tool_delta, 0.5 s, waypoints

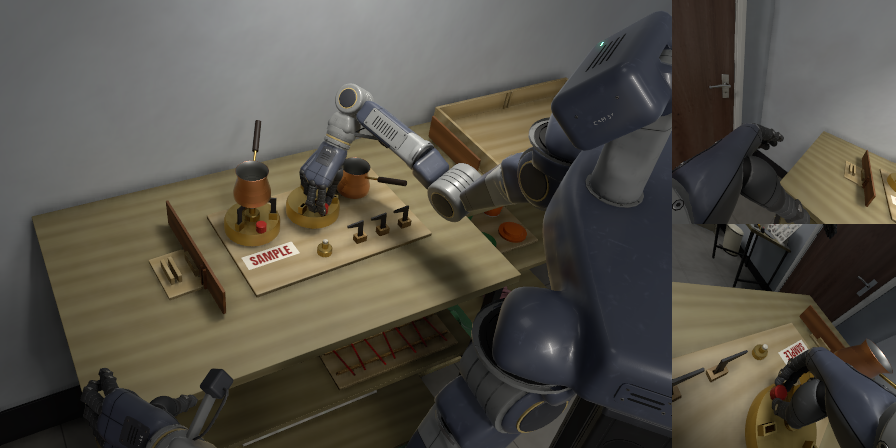R 51 985 1161, 0 100 0, -56 0 -83, 16, tips 15 31 124, 24 62 126, 6 62 125, -10 40 61, -21 39 55. L -188 783 525, -4 62 78, 97 20 -11, 96, tips 15 12 123, 21 -106 124, 4 -106 125, -13 -107 122, -28 -104 102. Base. Camera 1052, 5 67 74, 100 -8 0

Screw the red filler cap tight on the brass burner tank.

R501501503501501605485t501510497i499495498m500494498r500501496l500501496 L500500500500500500500 B500500500
